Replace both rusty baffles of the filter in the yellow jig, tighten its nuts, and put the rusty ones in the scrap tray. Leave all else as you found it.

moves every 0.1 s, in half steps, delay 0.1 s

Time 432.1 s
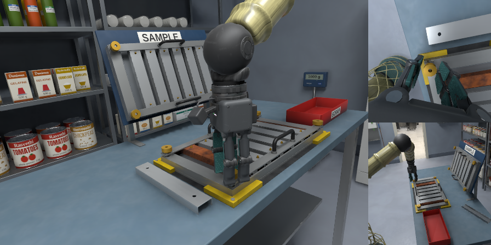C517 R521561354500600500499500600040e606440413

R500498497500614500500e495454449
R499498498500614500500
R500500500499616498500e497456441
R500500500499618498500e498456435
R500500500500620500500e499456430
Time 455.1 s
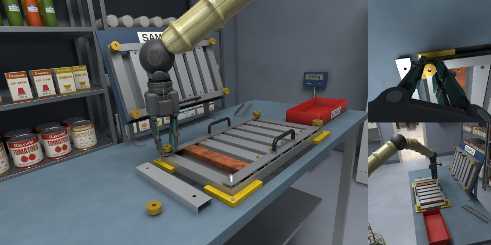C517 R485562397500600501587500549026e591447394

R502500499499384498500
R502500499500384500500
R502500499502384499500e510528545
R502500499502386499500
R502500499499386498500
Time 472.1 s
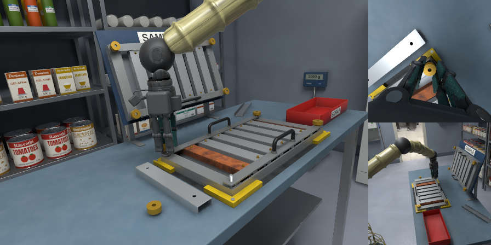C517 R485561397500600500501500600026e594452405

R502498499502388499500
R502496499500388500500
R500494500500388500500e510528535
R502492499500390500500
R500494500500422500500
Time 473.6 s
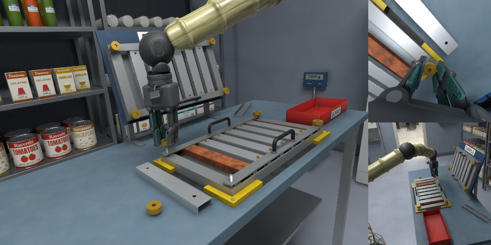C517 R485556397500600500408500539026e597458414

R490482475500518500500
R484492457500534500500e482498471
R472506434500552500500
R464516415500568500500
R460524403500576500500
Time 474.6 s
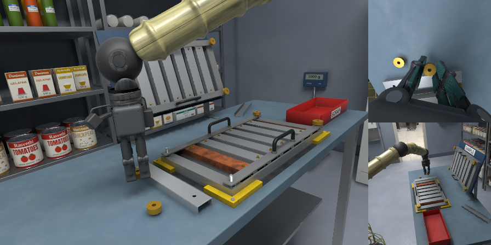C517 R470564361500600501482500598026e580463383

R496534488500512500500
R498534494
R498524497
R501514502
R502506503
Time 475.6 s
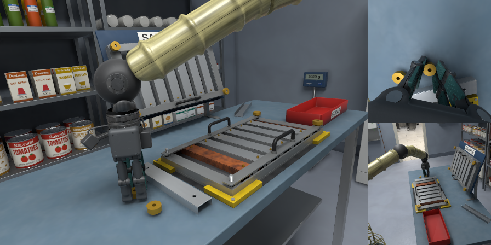C517 R470572360500600500487500599031e578467381

R500502500500500500500
hold
R500496500
R500488500
R503480500500502500500
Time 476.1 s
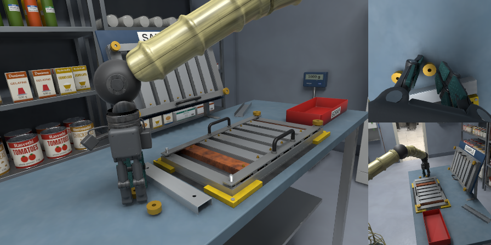C517 R469571360500600500487500599040e579467381

R510468503500506500500
R521460509500514500500
R542456521500528500500e531438529
R564462530500542500506e542422538
R585470542500558500500e554410540
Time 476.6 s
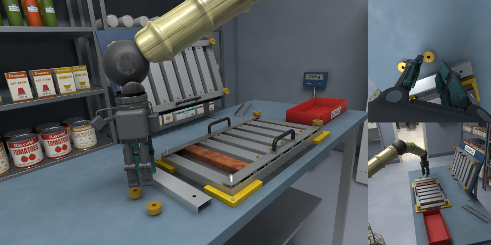C517 R478562364500600500507500600042e585453386

R601478548499568498500e561402533
R608482551499572498500e565404525
R609482552499574498500
R609484552499574498500
R607482553499574498500
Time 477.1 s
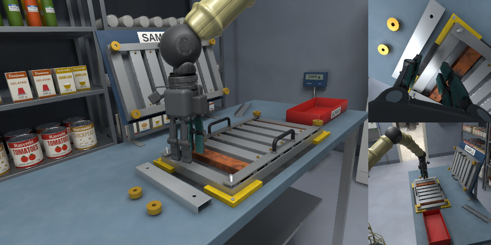C517 R506557377499600500567500575046e602428392

R607482553499574498500
R609482555499574498500e561426493
R609484552499574498500e561432488
R609484552500574497500e560436484
R609484552500574497500
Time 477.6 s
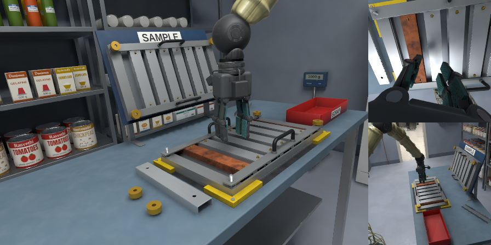C517 R535552391499600500599501516046e619408389

R607482553502574499500
R609486555500574500500
R607490553499574498500
R609494555499574498500e544464483
R607498553500572497500e542470482
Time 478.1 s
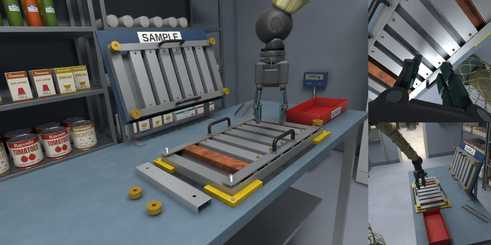C517 R564549406499600499586500449046e633395384

R609500552500572497500e537474483
R609500552502574499500e533476484
R609500555502574499500e531478488
R605502553499572498500
R594502545499564498500
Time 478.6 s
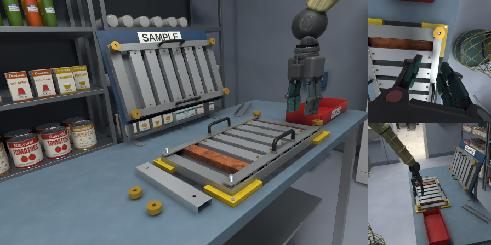C517 R593549420499600499535500406046e644389382

R578502537502552499500
R553500526502536499500
R531498515502522499500
R513500508
R503500500500502497500
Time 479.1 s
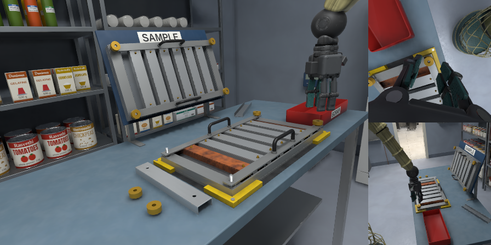C517 R606550426499600500505500400046e647387382

R499500498
hold
hold
hold
R498500501
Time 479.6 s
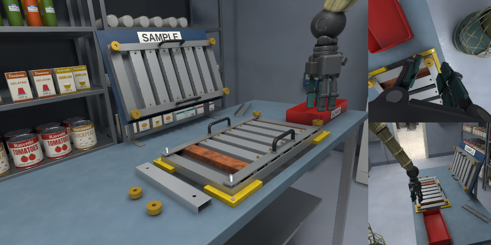C517 R606550426500600500505500400046e646388381

hold
hold
R500504500
R500512500
R498522501
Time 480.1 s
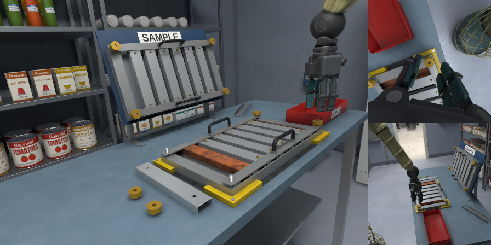C517 R606551426500600500505500400046e645388382

R498530501
R500534500
R500536500
R500532500
R500526500501500502500
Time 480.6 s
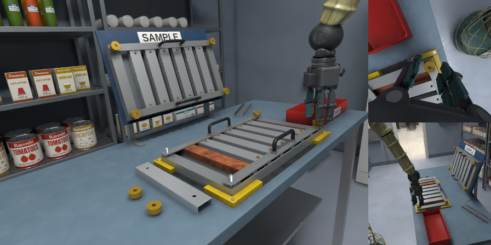C517 R606560427500600500505500400046e639393388

R500516500
R502510499
hold
R499502498
R499500498500500500471
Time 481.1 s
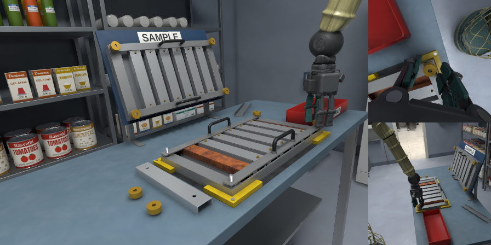C517 R606563427500600500505500400046e638395390

hold
hold
hold
hold
hold
R500498500500450500500e524498527
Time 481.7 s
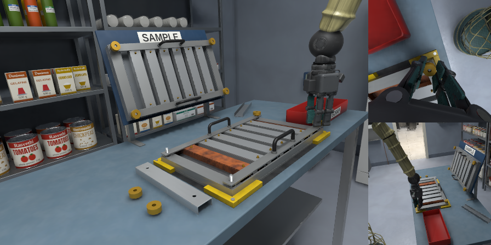C517 R606563426500600500505500400025e638395390

R500498500500400500500
R500498500500380500500e549500558
R500498500500378500500
R500498500500378500500e553506560
R500498500500380500500e554510562
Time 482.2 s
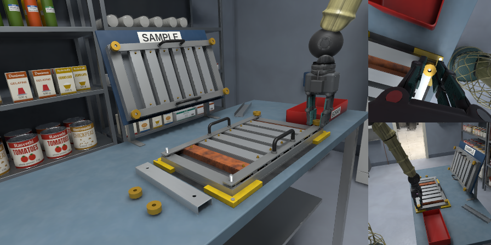C517 R606563426500600500583500444025e650395403

R502498499500380500500e558514567
R500498497500380500500
R500498497500380500500e565524574
R500498497500380500500
R500498497500380500500e573538581
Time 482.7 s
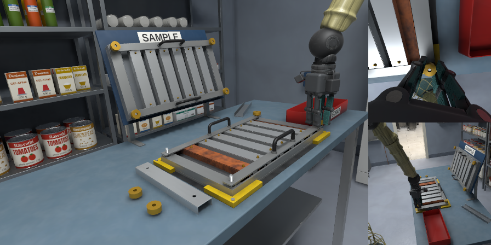C517 R606562427500600501587500550025e665400421

R500500497499380498500
R500500497499380498500e572552583
R500500497500380500500
R500500497500382500490e564558572
R500500497500384500500
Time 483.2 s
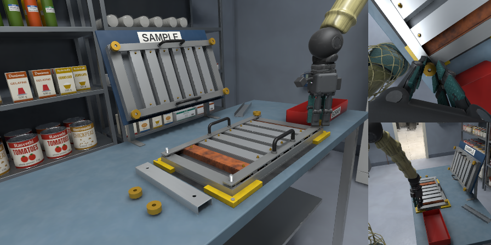C517 R605562427500600501493499600025e682413441

R500500497500388500500
R500500497500390500500e545554549
R500500497499390498500
R502500499499392498500
R500500497500392500500e532546534
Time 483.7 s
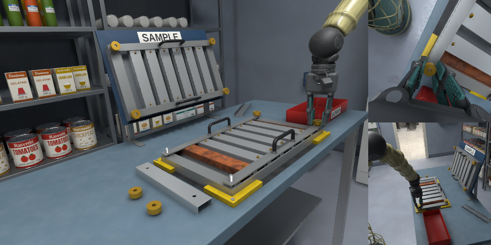C517 R605562427500600501410500544025e693426452

R500500497500394500500
R502500499499408498500e520536525
R500500497499448498500
R500500497500498500515
R500500497500552500500
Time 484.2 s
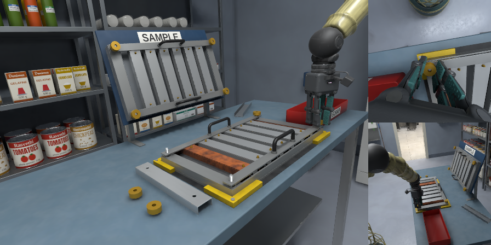C517 R605562427500600500403500474025e697433457

R500500497499590498500e480470480
R499498498499606498500
R500498500500610500500e475460471
R500498500500610500500
R499500498498610501500
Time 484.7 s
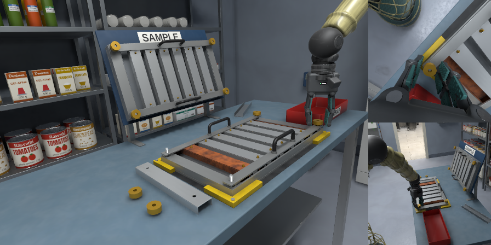C517 R606562427500600500418500557040e691423450

R499500498500610500500e464452457
R499498498500612500500
R500498500500616500500e453448445
R500498500500618500500
R500498500500620500500
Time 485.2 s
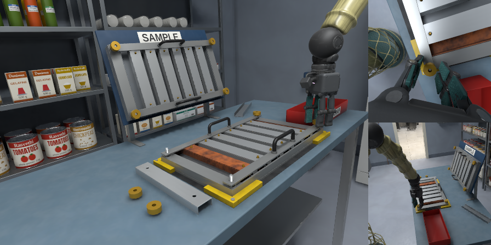C517 R606562427500600500508500600040e678409436

R499498498500620500500e439452428
R499498498498620501500
R502500499498620501500
R501500502500622500500e436468428
R499500498500620500500
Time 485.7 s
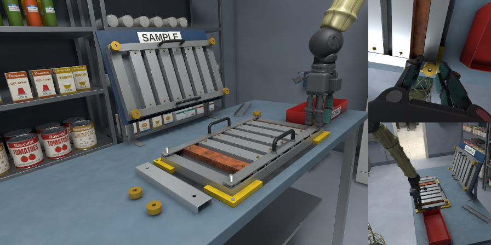C517 R606562427500600500593500536040e661398416

R499500498500620500500
R501500502500620500500
R500498500498620501500e456490446
R499498498498618501500
R500498500500618500500e455496448
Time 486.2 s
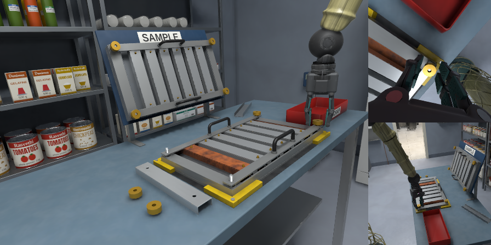C517 R606562426500600500572500431040e647395399

R500500500500620500500
R502500499500594500500
R502500499500546500500
hold
hold
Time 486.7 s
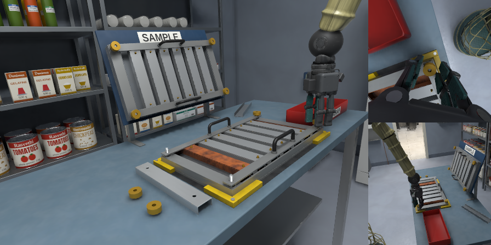C517 R606562426500600500504500400040e639394391

hold
R499498498500496500481
R499498498500488500500
R500500500500450500500
R500500500500408500500
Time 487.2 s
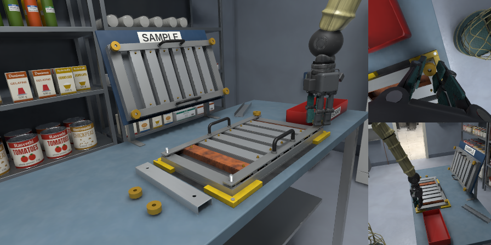C517 R606562426500600500513500401026e641394393

R500500500500386500500e548502557
R500500500500380500494
R500500500500378500500
R500500500500380500500e556512563
R500500497500382500500
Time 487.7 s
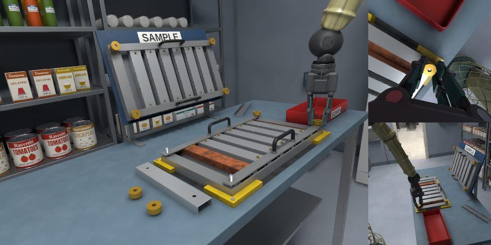C517 R606562427500600500593500464025e654396407

R500500497500380500500e563522573
R500500497500380500500
R502500499499380498500
R502500499499380498500e572542583
R500502497499380498500
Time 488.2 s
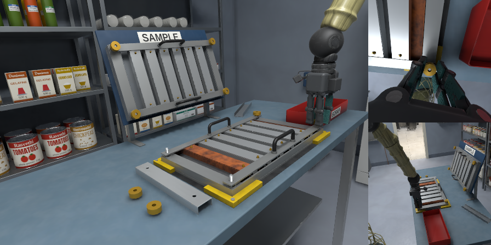C517 R605562427500600501573499568025e670403426

R500502497500380500500e571556582
R500502497500380500500
R502502499499382498500
R502502499499384498500e553558563
R500502497499388498500
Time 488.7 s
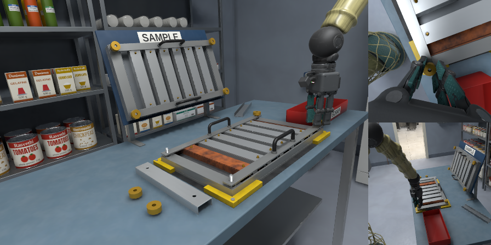C517 R605562427500600501472499596025e686417444

R502502499500390500500e542554548
R500502497500390500500
R502502499499392498500e534548537
R502502499499392498500
R500502497500394500500e525542529
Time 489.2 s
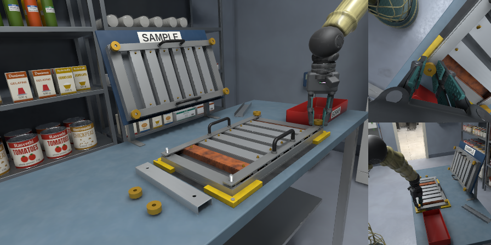C517 R605562427500600501403500525025e696429455

R500502497500408500500
R502502499499448498500
R500502497499500498515
R500502497500554500500e489486491
R500502497500590500500
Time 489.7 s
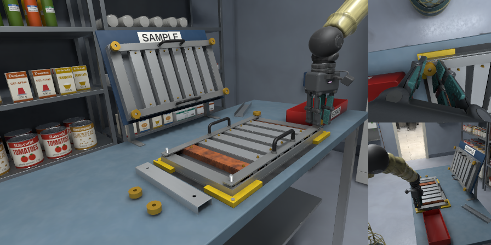C517 R606562427500600500402500482030e697432457

R502498499497606500500
R499498498498610501500e475460471
R499498498500610500500
R500500500499610498500e466454463
R500498500499610498500e464454460
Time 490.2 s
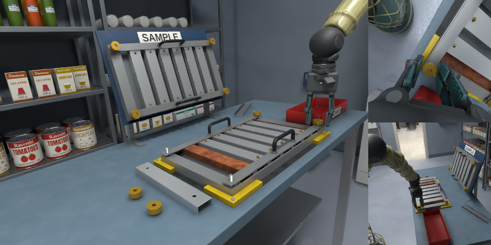C517 R606562427500600500430500572040e690421448

R500498497500614500500e459452453
R500498497500616500500
R499500498500618500500e447446440
R498498501500620500500
R500500500500622500500
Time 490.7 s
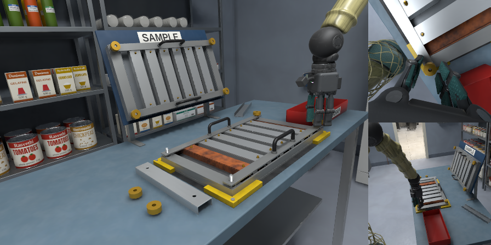C517 R605562426500600500530500596040e676407433

R500498500498622501500e437456427
R499498498498620501500e441464432
R500500500500618500500
R500500500500620500500e437474430
R499498498500620500500
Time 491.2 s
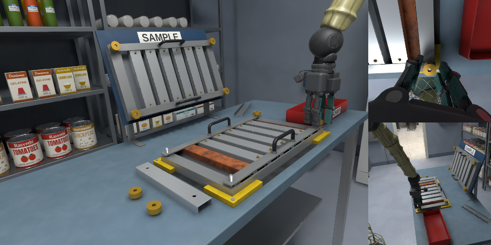C517 R606562427500600500599500514040e659397413

R502498499500620500500
R502500499498620501500e451490442
R500500500498620501500
R500500500500620500500e454496447
R500498500500620500500
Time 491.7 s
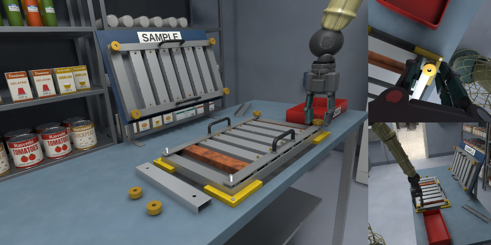C517 R606562427500600500555500417040e645394397

R499498498500592500500
R500500500500544500500
R500502500500512500500
hold
hold
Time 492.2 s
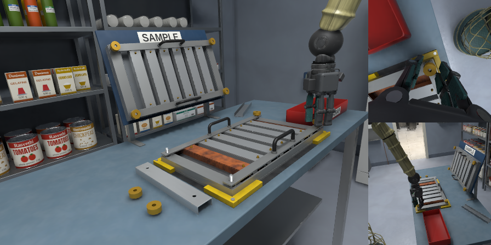C517 R606562427500600500504500400040e640394392

R500498497500496500481
R502498499500488500500
R500500500500450500500
R500500500500408500500
R500500500500384500500e548502557
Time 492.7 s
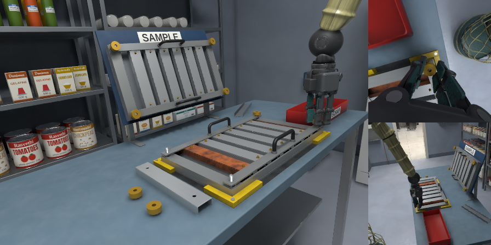C517 R606562426500600500530500404026e644394396

R500500500500380500494
R500500500500380500500e556508563
R500500500500380500500
R502500499500380500500e560518570
R500500497500380500500
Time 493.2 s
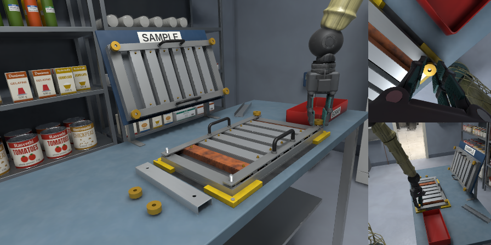C517 R606562427500600500599500485026e658397412

R500500497500380500500e566530578
R500500497499380498500
R502500499499380498500e572544583
R502500499500380500500e571550582
R500500497500380500500
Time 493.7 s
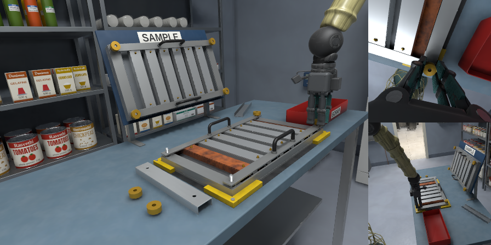C517 R606562427500600500556500583026e676406432

R500500497500380500500e561558572
R500500497500382500500
R500500497500386500500e551558557
R500500497500388500500
R500500497500390500500e539552544
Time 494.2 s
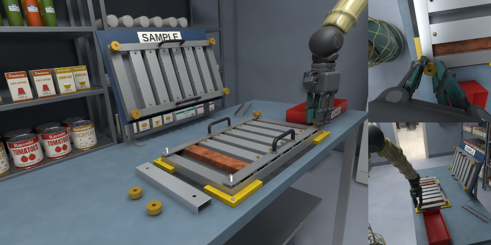C517 R605562427500600500452500588026e690421448

R500500497500390500500
R500500497500390500500e530546535
R500500497500392500500
R500500497500394500500e524542527
R500500497500408500500
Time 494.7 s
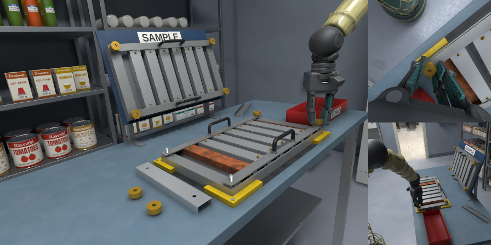C517 R605561427500600500400500506026e697432457

R500500497500448500500
R500502497500498500514
R500502497500552500500e491486491
R502500499500590500500
R500498500500606500500e481464477
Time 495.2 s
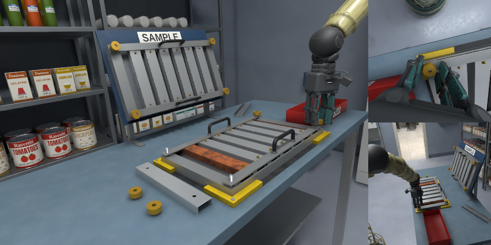C517 R606562426500600500400500499040e697431456

R499498498500608500500
R499500498498610501500e473458470
R499498498498610501500
R499498498500612500500e465454461
R500498500500612500500
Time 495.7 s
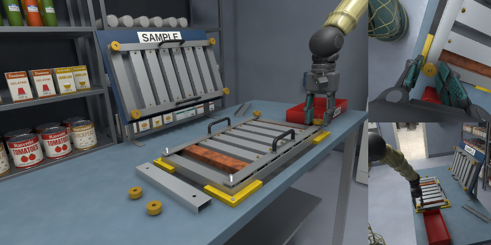C517 R606562427500600500447500585040e689419447

R500500500500616500500
R499498498498618501500e449446443
R499498498498620501500
R500498500500620500500e441452432
R500498500499620498500
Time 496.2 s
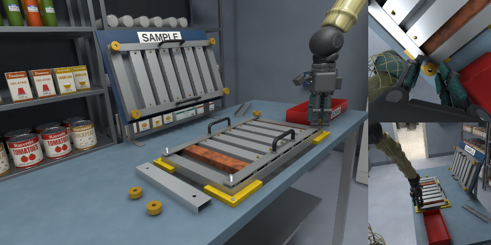C517 R606562427499600500551500586040e674405431

R499498498498620501500
R500500500500620500500e433464425
R500500500500620500500
R500500500500620500500
R500498500498620501500e446482438
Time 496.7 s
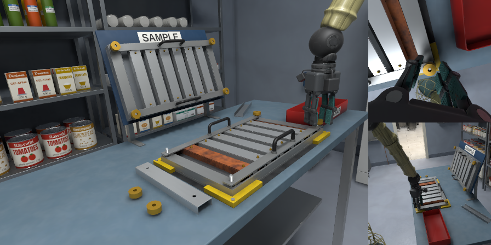C517 R606562427500600500600500492040e657396411

R502498499498620501500
R500500500500620500500e452492443
R499500498500618500500
R500498500500620500500
R500498500500594500500
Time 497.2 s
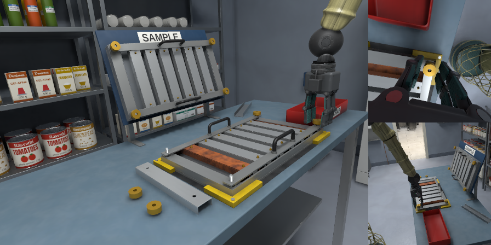C517 R606562427500600500536500407040e644394395

R500500500500546500500
hold
hold
hold
R500500497500498500481
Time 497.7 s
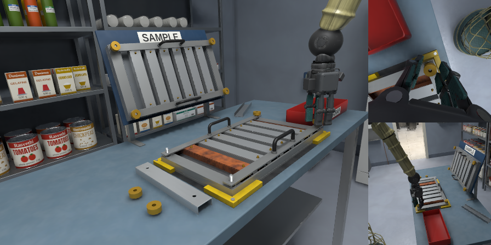C517 R606562427500600500505500400040e641394392

R500500497500488500500
R500500500500448500500
R500498500500408500500e542500548
R500498500500386500500
R499498498500380500492
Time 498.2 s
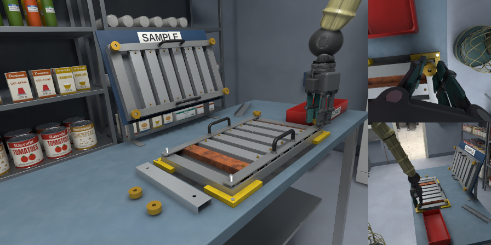C517 R606562427500600500550500413027e648394400

R499498498500380500500e554510562
R500498497500380500500
R500498497500378500500e563518573
R500498497500378500500
R500500497499380498500e571532582
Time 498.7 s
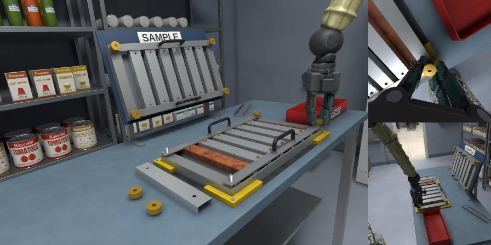C517 R605562427500600501600500508027e662398417

R500500497499380498500
R500500497499380498500e574548585
R500500497500380500500
R503500498500380500500e568556577
R502500499500380500500
